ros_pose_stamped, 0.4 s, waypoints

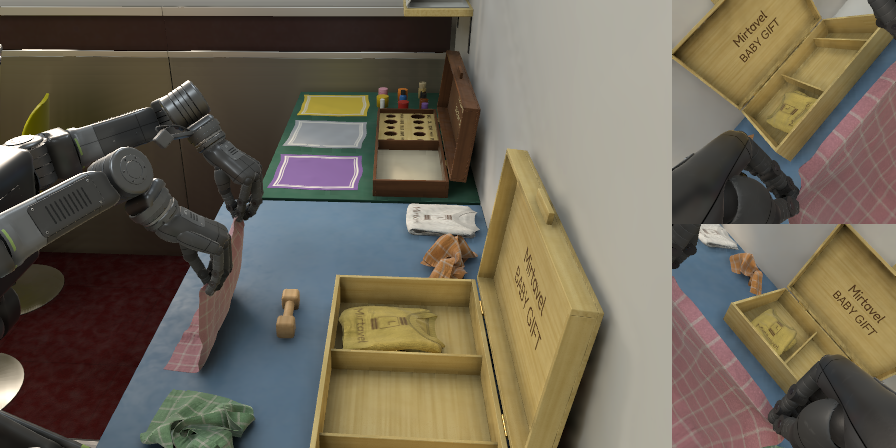R 516 -106 1001, -1 0 -100, 95 30 -1, 0, tips 13 46 123, 22 49 125, 3 49 126, -13 47 122, -27 49 110. L 516 123 1001, 0 0 -100, -96 30 0, 0, tips 15 -39 125, 21 -48 125, 6 -53 127, -13 -47 122, -28 -49 109. Base. Camera 800 -956 1561, -8 88 -47, 100 9 -1
right_pose: {position: {x: 0.5164, y: -0.1056, z: 1.0006}, orientation: {x: -0.590, y: -0.807, z: 0.002, w: 0.002}}
right_gripper: {position: 0.0000}
right_thumb: {thumb_x: 0.0133, thumb_y: 0.0462, thumb_z: 0.1234}
right_index: {index_x: 0.0216, index_y: 0.0494, index_z: 0.1254}
right_middle: {middle_x: 0.0025, middle_y: 0.0490, middle_z: 0.1265}
right_ring: {ring_x: -0.0126, ring_y: 0.0469, ring_z: 0.1217}
right_little: {little_x: -0.0272, little_y: 0.0490, little_z: 0.1097}
left_pose: {position: {x: 0.5162, y: 0.1234, z: 1.0009}, orientation: {x: 0.593, y: -0.805, z: -0.001, w: 0.000}}
left_gripper: {position: 0.0000}
left_thumb: {thumb_x: 0.0146, thumb_y: -0.0390, thumb_z: 0.1251}
left_index: {index_x: 0.0214, index_y: -0.0484, index_z: 0.1251}
left_middle: {middle_x: 0.0061, middle_y: -0.0532, middle_z: 0.1270}
left_ring: {ring_x: -0.0127, ring_y: -0.0473, ring_z: 0.1217}
left_little: {little_x: -0.0275, little_y: -0.0487, little_z: 0.1093}
base: {forward: 0.0000, left: 0.0000, turn_left: 0.000}

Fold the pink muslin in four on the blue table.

right_pose: {position: {x: 0.5592, y: -0.1056, z: 0.9663}, orientation: {x: -0.590, y: -0.807, z: 0.001, w: 0.000}}
right_gripper: {position: 0.0003}
right_thumb: {thumb_x: 0.0189, thumb_y: 0.0756, thumb_z: 0.1074}
right_index: {index_x: 0.0189, index_y: 0.0318, index_z: 0.1175}
right_middle: {middle_x: 0.0048, middle_y: 0.0372, middle_z: 0.1205}
right_ring: {ring_x: -0.0126, ring_y: 0.0464, ring_z: 0.1217}
right_little: {little_x: -0.0270, little_y: 0.0498, little_z: 0.1096}
left_pose: {position: {x: 0.5588, y: 0.1234, z: 0.9670}, orientation: {x: 0.594, y: -0.805, z: 0.001, w: -0.002}}
left_thumb: {thumb_x: 0.0193, thumb_y: -0.0744, thumb_z: 0.1075}
left_index: {index_x: 0.0186, index_y: -0.0303, index_z: 0.1163}
left_middle: {middle_x: 0.0052, middle_y: -0.0406, middle_z: 0.1205}
left_ring: {ring_x: -0.0127, ring_y: -0.0480, ring_z: 0.1217}
base: {forward: 0.0000, left: -0.0002, turn_left: 0.000}
